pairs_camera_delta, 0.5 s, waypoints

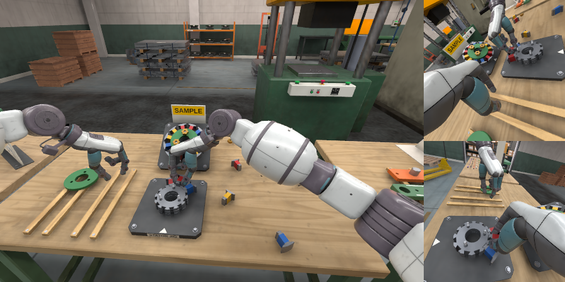R -108 130 662, -17 95 25, -88 -26 40, 3, tips 21 42 153, 24 73 155, 9 56 79. L -330 108 664, 1 85 53, -81 32 -50, 14, tips 21 -34 153, 23 -83 155, 9 -54 92. Base. Head 4 32. Camera 520, 0 -85 -53

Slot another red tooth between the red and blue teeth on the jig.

R: position x=+0 y=+1 z=+0 rotation rx=+0.0 ry=+0.0 rz=+0.0 grip=+14 thumb thumb_x=+1 thumb_y=-10 thumb_z=+0 index index_x=-1 index_y=+10 index_z=+0 middle middle_x=+0 middle_y=-1 middle_z=+6 | L: position x=+0 y=+0 z=+0 grip=-1 thumb thumb_x=+0 thumb_y=+0 thumb_z=+0 index index_x=+0 index_y=+0 index_z=+0 middle middle_x=+0 middle_y=+0 middle_z=+0 | base forward=+0 left=+0 turn_left=+0.0
